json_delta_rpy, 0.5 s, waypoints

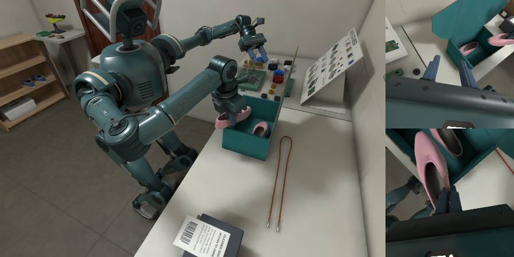R 482 -61 148, 12 23 -96, 88 -48 -1, 5. L 480 307 221, 62 -55 -56, -67 -75 0, 42. Base. Camera 633 -601 582, -38 67 -64, 89 46 -4

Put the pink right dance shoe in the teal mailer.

{"right": {"position": {"x": 39.0, "y": 100.1, "z": -13.1}, "rotation": {"roll": 0.4, "pitch": -0.3, "yaw": 25.5}, "grip": 0.06}, "left": {"position": {"x": 0.0, "y": 0.1, "z": 0.0}}}
